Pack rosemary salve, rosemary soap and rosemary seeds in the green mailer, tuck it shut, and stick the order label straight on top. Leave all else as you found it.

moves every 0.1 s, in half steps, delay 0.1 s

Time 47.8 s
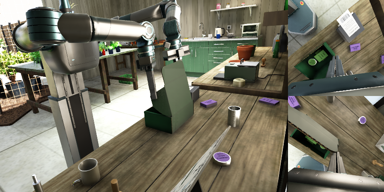C520 R504575435510599488482489402002e429496395 L540575484515599494588490546002e535479569

R496510525503544483500 L472508493483456497500
R498508524504542482500 L474508492482456499500
R499508523505542484500 L476508491483458500500
R501508522505540484500 L477508489483458500500e502508496
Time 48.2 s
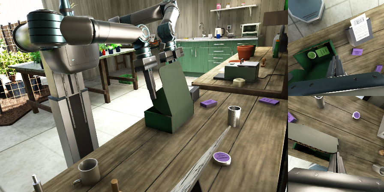C520 R504576440516598485457494410002e429498395 L536576483519598488573494569002e535480570

R498514521504534482500 L478514494483466497500
R490524520497522480500e504518502 L477524502483478490500
R480536517491510477500e500520500 L477536512483490483500
R473544515483498477500 L477544519486502478500
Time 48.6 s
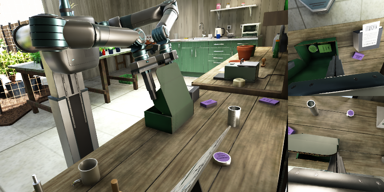C520 R505579443525595482439501421002e430501395 L533579482525595482557501582002e536482570

R474548512480492483500 L480548520489508476500
R478540507480490487500 L487540517493510478500
R484530505485492493500 L491530512497508482500
R488520501
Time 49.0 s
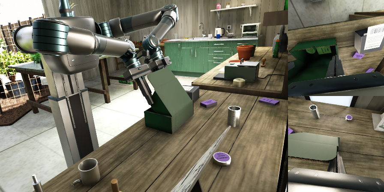C520 R501585445538588471441500419003e431505396 L530585485538588472559500581002e537489572

hold
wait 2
R497498500500500500500
hold
hold
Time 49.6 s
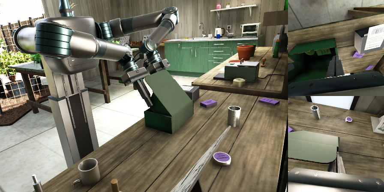C520 R501587445541585469442498418002e431506396 L529587485542586470561498579002e537492572

hold
R497498500500500500513
hold
hold
hold
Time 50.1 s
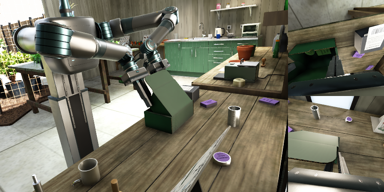C520 R500587445541586469442498418015e431506396 L529587485542586470561498579002e537491572

hold
R488484507501498504500
R477464512
R470454513507498502500
R469460505513498498500
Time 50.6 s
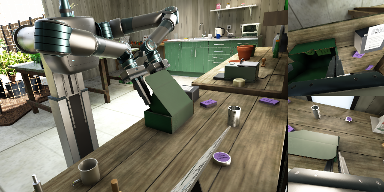C520 R498584447540586469443497418015e431504396 L529587485542586470561498579002e537491572

R470470493524498492500
R467478482533498488500e400510429
R464480475541498485500e376518420
R461480471543498483500e360524422
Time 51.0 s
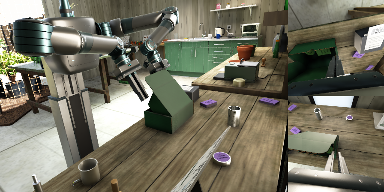C520 R493579445544588483444512418015e421503388 L529587485542586470561498579002e537491572

R463478470543498483500e358526433
R463480473543498483500e354528441
R464480475545498484500
R467478475547498486503
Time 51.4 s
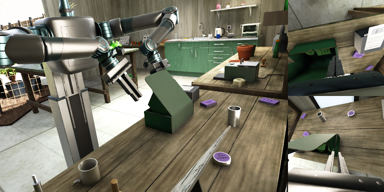C520 R487575440553585506447538424015e397507376 L529587485542586470561498579002e537491572

R474478482546500488500
R484480489545502494500
R494484499546502498500
R503486508546504501504
